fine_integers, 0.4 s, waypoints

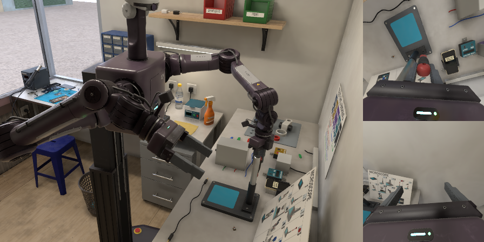R 399 -441 527, 90 -6 -42, 2 -98 19, 110. L 552 73 212, 0 -5 -100, 57 82 -4, 31. Base. Camera 485 -969 904, -22 86 -46, 96 27 3
39911,-44145,52677,25222,1836,15923,11000,55166,7326,21210,9315,29842,-700,3102,0,0,0

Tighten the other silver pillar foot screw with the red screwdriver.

39920,-44109,52693,25205,1844,15931,11000,55125,7316,20687,17354,25840,-688,2175,-5,-5,-2
